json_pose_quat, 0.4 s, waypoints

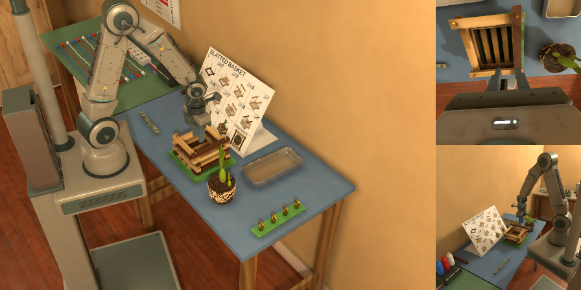R 403 13 171, 1 1 -100, 29 -96 0, 30. Base. Camera 55 -1263 1298, 24 71 -66, 94 -33 -2
{"arm": {"position": [0.403, 0.013, 0.171], "rotation": [0.002, -0.989, -0.147, -0.007], "gripper": 0.030}, "base": [0.000, 0.000, 0.000]}

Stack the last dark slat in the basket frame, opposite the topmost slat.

{"arm": {"position": [0.428, 0.150, 0.217], "rotation": [0.004, -0.989, -0.147, -0.003]}}
